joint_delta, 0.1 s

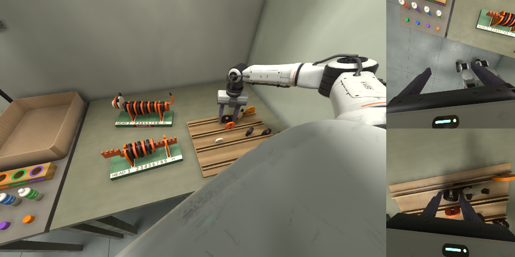R joints 67 72 -86 79 -93 71 50, 440 -509 43, 0 1 -100, -67 -74 0, 56. L joints 116 64 -89 118 -68 106 -123, 360 280 343, 0 0 -100, 0 -100 0, 128. Torso joints 372. Base. Head -38 49. Camera 131 -48 587, 51 -40 -76, -61 -79 0

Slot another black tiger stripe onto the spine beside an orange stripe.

R496498499498499494500500 B500500500
